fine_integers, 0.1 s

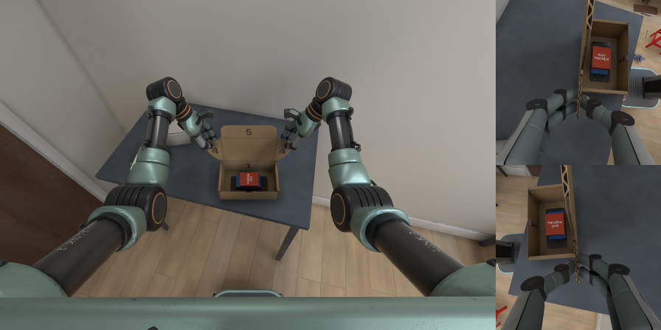R 621 -134 943, 0 42 -91, 100 -4 -2, 0, tips 0 -10 145, 12 5 146, -12 5 146. L 621 127 943, -1 -43 -90, -100 -2 2, 0, tips 0 8 145, 12 -6 146, -12 -7 146. Base. Head 0 55. Camera 128 0 1523, 57 0 -82, 0 -100 0
62101,-13417,94336,-20142,-19368,-4320,0,0,-958,14455,1151,507,14576,-1152,524,14610,62139,12653,94318,20011,-19446,4284,0,0,811,14467,1151,-631,14596,-1151,-694,14603,0,0,0,-14,9599

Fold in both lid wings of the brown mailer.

61945,-13421,94414,-20818,-18550,-4189,0,0,550,13740,1152,-597,14008,-1152,-747,14028,61984,12648,94297,20689,-18632,4156,0,0,-681,13647,1151,563,14023,-1152,492,14093,0,3,-2,-3,9601
